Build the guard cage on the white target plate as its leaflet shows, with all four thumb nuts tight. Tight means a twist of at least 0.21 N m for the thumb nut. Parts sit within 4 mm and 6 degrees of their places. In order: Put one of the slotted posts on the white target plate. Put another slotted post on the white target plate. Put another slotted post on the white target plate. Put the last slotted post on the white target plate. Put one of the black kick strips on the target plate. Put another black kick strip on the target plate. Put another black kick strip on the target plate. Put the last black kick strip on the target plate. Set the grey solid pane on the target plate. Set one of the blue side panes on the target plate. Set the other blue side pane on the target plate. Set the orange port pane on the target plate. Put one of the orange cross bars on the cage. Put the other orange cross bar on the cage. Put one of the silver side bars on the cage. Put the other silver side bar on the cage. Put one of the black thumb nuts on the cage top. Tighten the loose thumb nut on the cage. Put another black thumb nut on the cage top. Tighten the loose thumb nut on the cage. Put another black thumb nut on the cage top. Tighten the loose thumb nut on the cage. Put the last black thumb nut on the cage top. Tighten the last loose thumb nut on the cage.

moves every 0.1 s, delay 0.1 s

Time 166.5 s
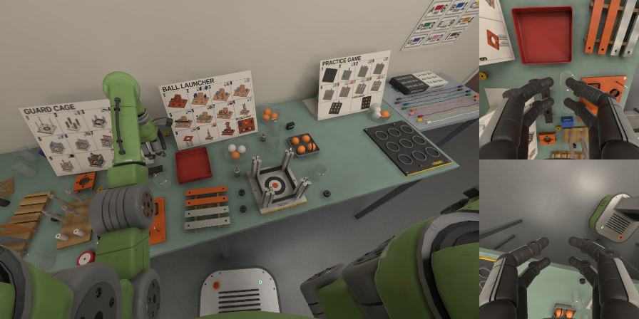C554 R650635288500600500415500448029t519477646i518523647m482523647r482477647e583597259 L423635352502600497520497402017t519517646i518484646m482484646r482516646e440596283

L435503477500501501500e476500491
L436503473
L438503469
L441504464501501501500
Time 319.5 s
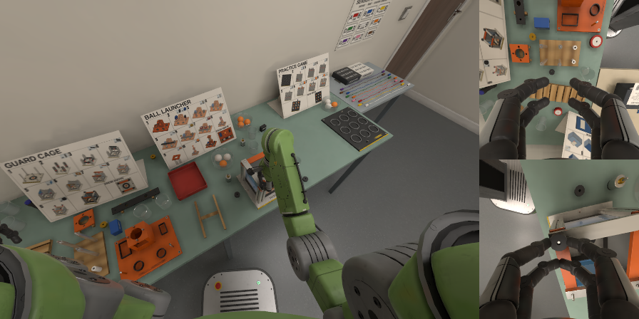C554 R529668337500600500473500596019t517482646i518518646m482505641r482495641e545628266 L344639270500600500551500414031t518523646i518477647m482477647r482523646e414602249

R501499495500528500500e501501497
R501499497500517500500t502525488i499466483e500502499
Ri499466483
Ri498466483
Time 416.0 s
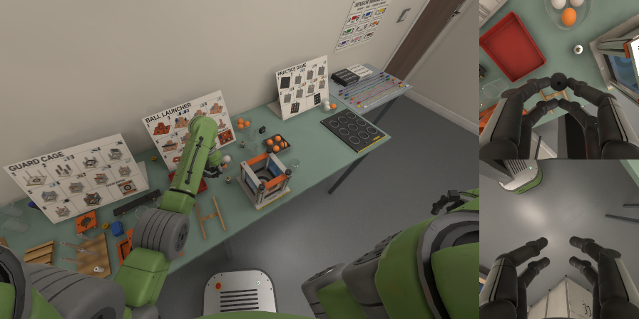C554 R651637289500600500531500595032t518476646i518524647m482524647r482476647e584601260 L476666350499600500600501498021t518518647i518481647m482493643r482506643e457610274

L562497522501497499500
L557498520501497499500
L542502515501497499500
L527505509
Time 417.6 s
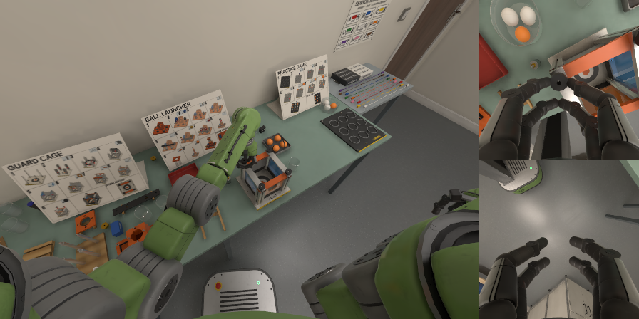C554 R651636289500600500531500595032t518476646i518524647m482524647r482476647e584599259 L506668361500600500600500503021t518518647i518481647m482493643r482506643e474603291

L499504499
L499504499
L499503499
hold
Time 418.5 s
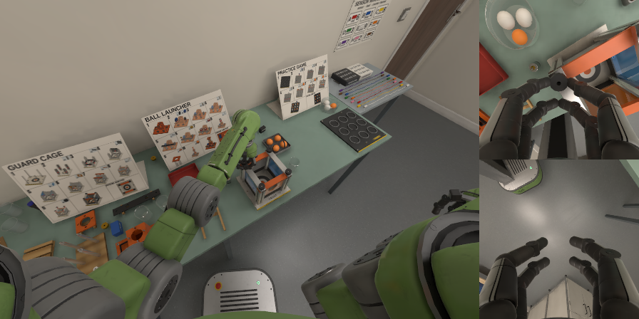C554 R651636289500600500531500595032t518476646i518524647m482524647r482476647e584599260 L506670362500600500600500492021t518518647i518481647m482493643r482506643e474604291

L490501501500550500500
L490501503500555500500
L491501505499557500500t500490496i500513496
L493501507499557500500
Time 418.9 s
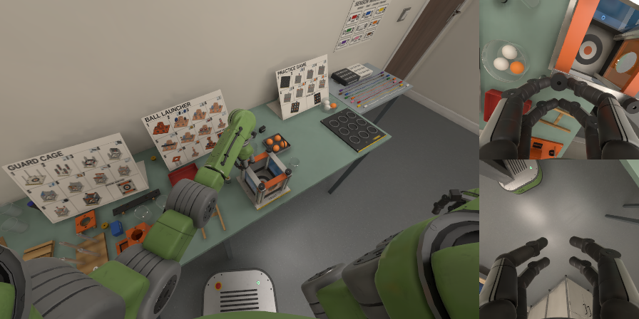C554 R651636289500600500531500595032t518476646i518524647m482524647r482476647e584599260 L502670363501600500568500427021t518518647i518481647m482493643r482506643e472607291

L495501508500557500500
L496500508501557500500t500489496i500514496m500503499r500497499
L498500508500557500500t500488496i500515495m500504498r500496498
L501501509500557500500
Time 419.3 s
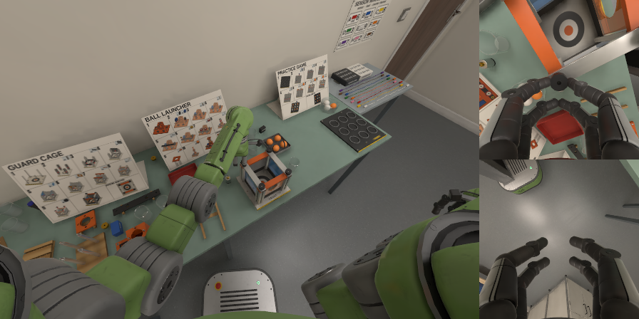C554 R651636289500600500531500595032t518476646i518524647m482524647r482476647e584599260 L501670367501600500490500401021t519518647i518481647m482493643r482506643e472608294

L503500508500556500500
L504500507501556500500
L506500505501556500500
L507500504501556500500
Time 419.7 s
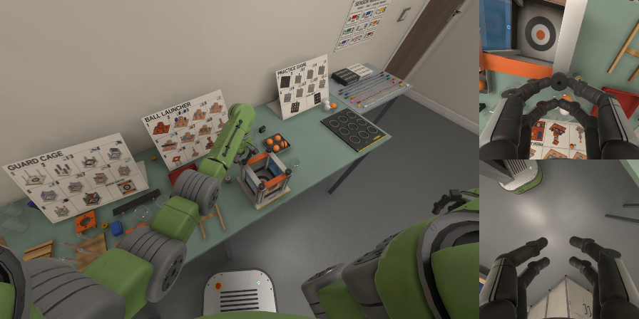C554 R651636289500600500531500595032t518476646i518524647m482524647r482476647e584599260 L502670370500600499425500434021t519518647i518481647m482493643r482506643e474608298

L508500502500556500500
L508500500500557500500
L508500498501557500500
L508500496501556500500i501514496m500503499r500497499
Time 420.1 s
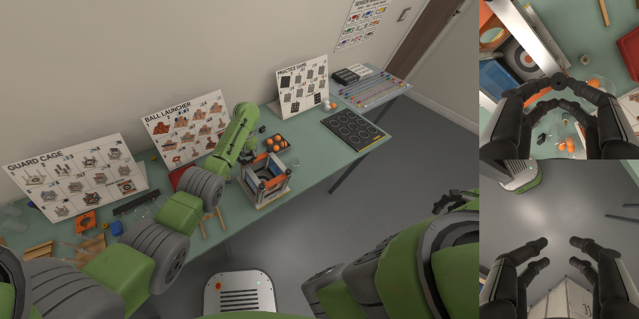C554 R651636289500600500531500595032t518476646i518524647m482524647r482476647e584599260 L507670371500600499403500523021t519517647i518481647m482493643r482506643e476607300

L507500494500556500500
L506500492500556499500
L504500491500556499500
L503500490500556500500t499491496i501513495m500502499r500498499
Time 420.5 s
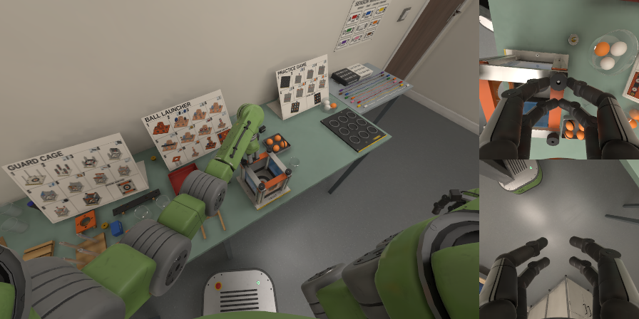C554 R651636289500600500531500595032t518476646i518524647m482524647r482476647e584599259 L510670369500600500453500588021t519517647i518480647m482493643r482506643e477610299

L501500489500557500500i501513495m500501499r500499499
L499500489500557499500t500492497i501513496m500501500
L497499490500556499500t500490496i501514495m500502499r500498499
L495499490500556500500t500488496i501518494m500506498r500494498
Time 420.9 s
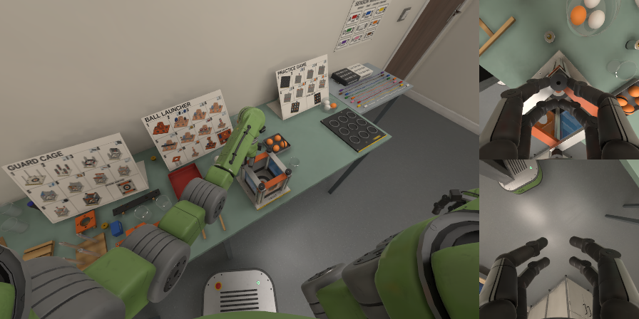C554 R651636289500600500531500595032t518476646i518524647m482524647r482476647e584599259 L510670365500600500536500593021t518517646i518480647m482492643r482506643e477614295

L493499492500552500500t500487495i501518493m500506497r500494497
L495499495500533500500i501518493
Li501517494
Lt500488495i501516494r500495498
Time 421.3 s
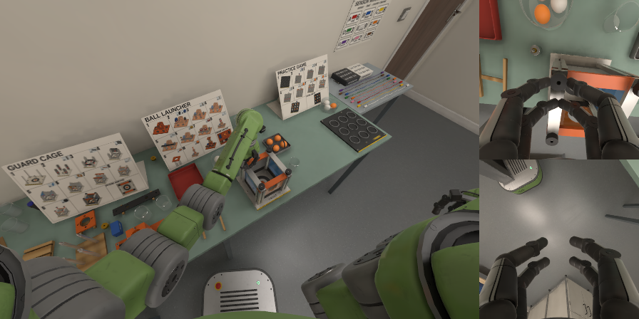C554 R651636289500600500531500595032t518476646i518524647m482524647r482476647e584599259 L509670362500600500583500556021t519517646i518481647m482493643r482505643e476618293

hold
L499499499500500500500i501516494m500504498
Li501516494
L498499499500499500500t500494498i501509498m500502499r500498499
L498499499500498500500t500501500i500501500m500501500r500501500
L499499500500492500500i500499500m500499500
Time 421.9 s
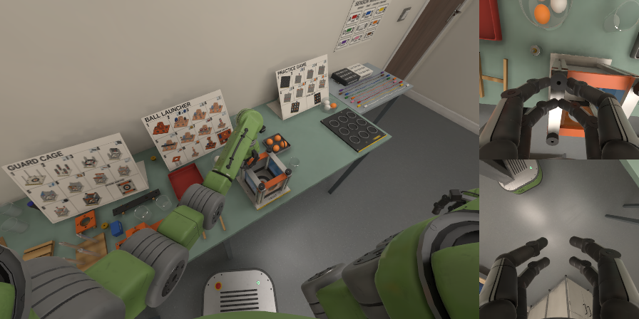C554 R651636289500600500531500595032t518476646i518524647m482524647r482476647e584599259 L509670362500600500582500557021t519518647i518480647m482493643r482506643e476618293

L500500501501482500500t500501500i500498500m500498500r500502500
L502500503501468500500t500501500i500498500m500498500r500502500
L503500505500454500500t500502500i500497500m500497500r500503500
L502499507500446499500t500505500i500496500m500490502r500511502
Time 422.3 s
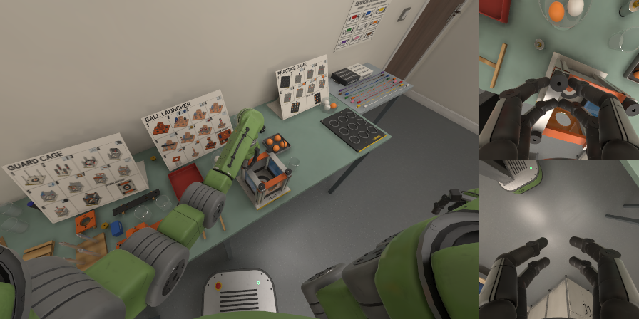C554 R651636289500600500531500595032t518476646i518524647m482524647r482476647e584599260 L509670364500600500556500583027t519521647i518478647m482491643r482508643e476617294

L501499507500443500500m500489503r500512503
L500498507500443500500t500502500i500499500m500490503r500511503
L498498507501443500500t500499500i500501500m500494502r500507502
L496499507501443500500m500496501r500504501
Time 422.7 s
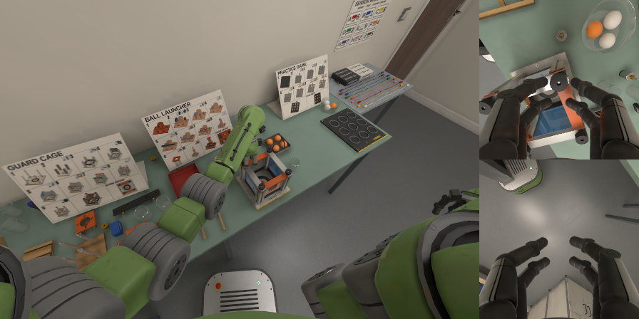C554 R651636289500600500531500595032t518476646i518524647m482524647r482476647e584599259 L510670367500600500475500597034t519525647i518475647m482480646r482520646e477611297

L494499506500443500500i500501499
L492499504500443500500r500502500
L491499503501443500500e497496503
L490499502500443500500e496498502
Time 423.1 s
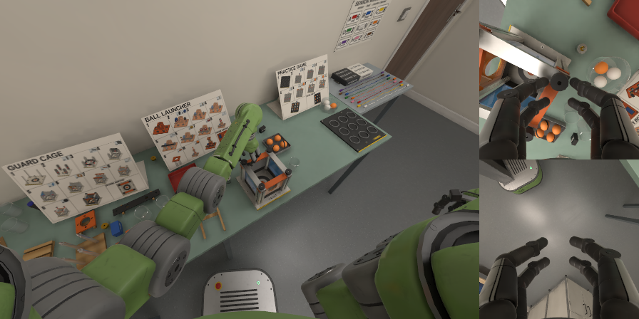C554 R651636289500600500531500595032t518476646i518524647m482524647r482476647e584599259 L508670370500600500410500544031t519523647i518476646m482477647r482523647e477607299

L490499499500443500500
L490499497500443500500
L490500495500443500500
L491499494500443500500
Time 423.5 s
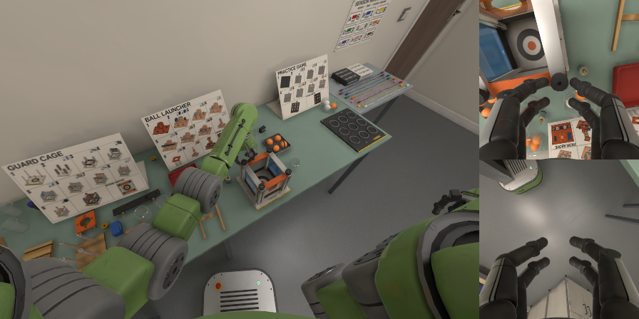C554 R651636289500600500531500595032t518476646i518524647m482524647r482476647e584599259 L504670370500600500405500470031t519523647i518476646m482477647r482524647e475606299

L493499493500443500500
L494499492500443500500
L496499490500443500500
L498499489500442500500
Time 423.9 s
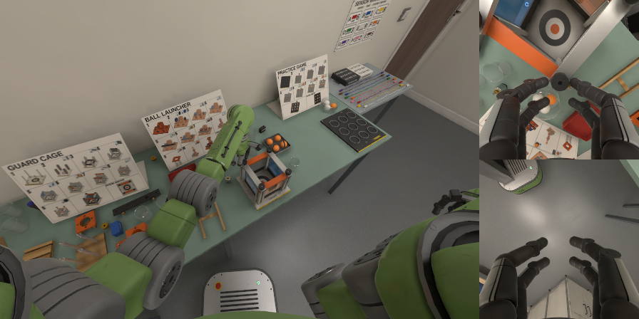C554 R651636289500600500531500595032t518476646i518524647m482524647r482476647e584599259 L501670368500600500471500404031t519523647i518476646m482477647r482524647e473605296

L500500490500443500500e499499493
L501500490500443500500
L503499491500443500500e501499495
L505499492500443500500e503500497
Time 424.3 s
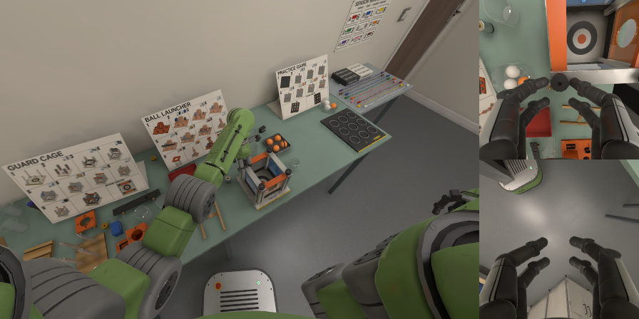C554 R651636289500600500531500595032t518476646i518524647m482524647r482476647e584599259 L502670364500600500554500416031t519523647i518476646m482477647r482524647e472604292

L506500493500442500500e504500498
L507499495500443500500e504500500
L508499497500443500500e505496502
L506499499500456500500
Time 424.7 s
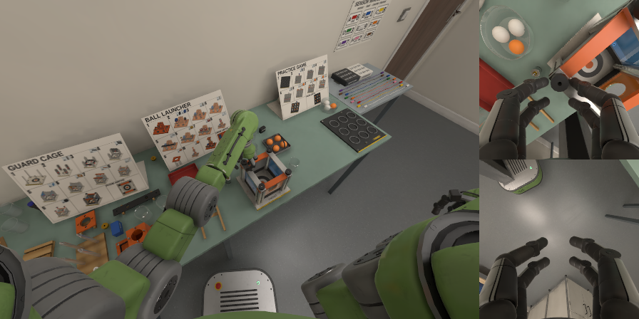C554 R651637289500600500531500595032t518476646i518524647m482524647r482476647e584600260 L505670362500600500599500486031t519523647i518476646m482477647r482524647e473604291

L502499499500478500500
hold
hold
hold
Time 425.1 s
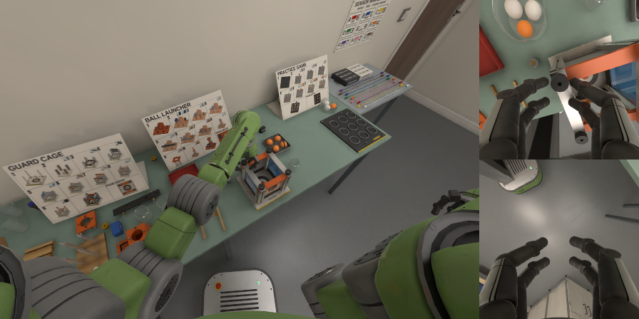C554 R651637289500600500531500595032t518476646i518524647m482524647r482476647e584600259 L506671362500600500599500516031t519523647i518476646m482477647r482524647e474603291

hold
hold
L499499498
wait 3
Lt500494500i500504500m500505500r500495500
L499499499500501500500
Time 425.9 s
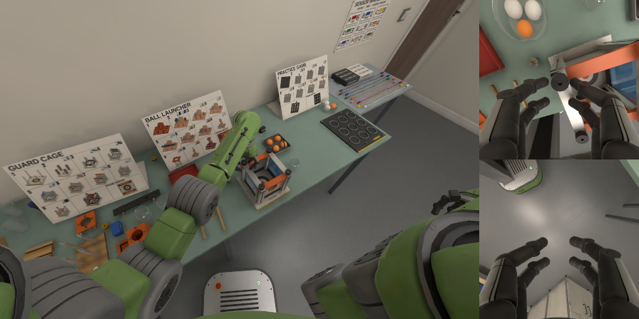C554 R651637289500600500531500595032t518476646i518524647m482524647r482476647e584600259 L506671361500600500599500516031t519523647i518476646m482477647r482524647e474603291

L499499499500503500500t500497500i500504500m500505500r500495500
L498499499500505500500t500500499i500504500m500505500r500495500
L497499499500508500500t500497499i500501500m500502500r500499500
L496499499500513500500t500487496i500513496m500513495r500488496
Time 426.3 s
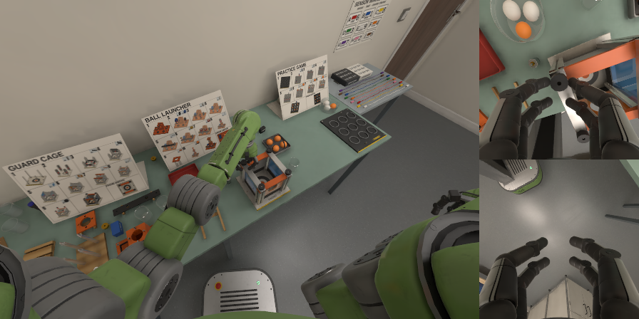C554 R651637289500600500531500595032t518476646i518524647m482524647r482476647e583600259 L506671362500600500599500511026t519521647i518479647m482483647r482518647e474603291

L495499499500523499500t500479491i500524489m500523488r500477489
L493500499500533499500t500476489i500530485m500527485r500473486
L492499500500543500500t500479491i500527488m500515492r500484492
L491499502501551500500i500526489m500513494r500487494
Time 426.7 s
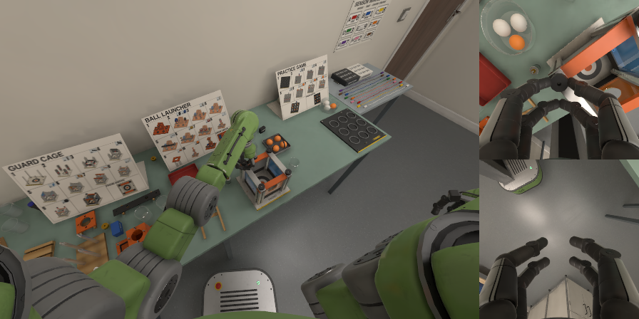C554 R651637289500600500531500595032t518476646i518524647m482524647r482476647e583600259 L505671362501600500597499478020t519518646i518482646m482495641r482506642e473604291

L491499504501555500500t499481492i500524490m500512495r500488494e498508504
L492499505500555500500t499481493m500511496r500489495
L494499507500555500500t499482493i500522491m500510496r500490495
L495499508500555500500t500483494m500509496r500490496
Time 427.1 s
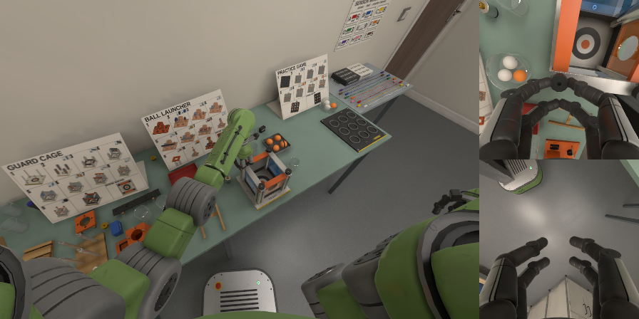C554 R650636289500600500531500595032t518476646i518524647m482524647r482476647e583599260 L502670364500600500552500415020t519518646i518481646m482495642r482506642e472606292

L497499508500555500500t500484494i500520492m500507496r500492496
L499499508500555500500t500485494i500518493m500506497r500493497
L501499508500555500500t499486495i500517494m500505498r500494498
L503499507501555500500i500516494m500504498r500495498
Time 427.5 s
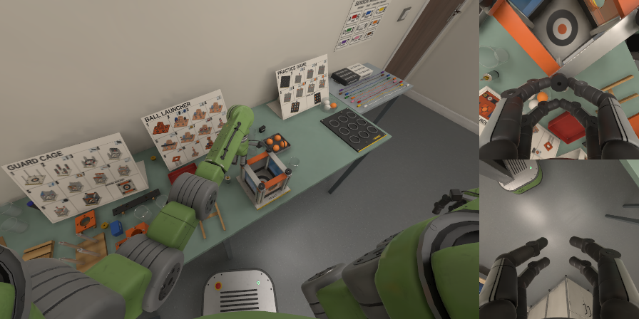C554 R651636289500600500531500595032t518476646i518524647m482524647r482476647e583599260 L501670367500600499472499404021t519518647i518481646m482495642r482507643e472607296

L504499506501555499500t499487495
L505499505500555499500i500515495m500503499r500496498
L507499503500555500500
L508499501501555500500t500488496i500515495m500503499
